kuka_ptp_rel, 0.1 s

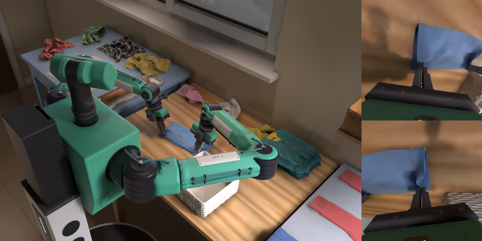R joints 87 31 -97 103 -80 79 -117, 511 -69 33, -23 15 -96, 8 -98 -17, 4. L joints 80 50 -92 122 84 -66 78, 479 130 32, 3 -34 -94, 11 -93 34, 3. Torso joints 510. Base. Camera -335 -861 1114, 54 57 -62, 73 -69 0

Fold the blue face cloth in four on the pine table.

R: PTP_REL {A1 0.01, A2 -0.01, A3 -0.02, A4 -0.05, A5 0.03, A6 0.05, A7 0.03}
R: GRIP(43.8)
L: PTP_REL {A1 -0.11, A2 0.03, A3 -0.02, A4 -0.04, A5 0.01, A6 0.10, A7 -0.10}
L: GRIP(36.2)
